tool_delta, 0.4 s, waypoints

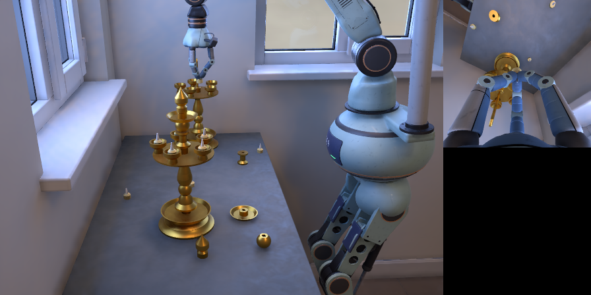R -75 345 1434, 1 100 0, -100 1 -9, 2, tips 0 -9 146, 8 4 147, -8 5 147. Base. Camera 648, 0 39 92, 100 1 0

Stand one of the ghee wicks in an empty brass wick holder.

R437528523499499513498t500504498i494497497m506497497 B500500500
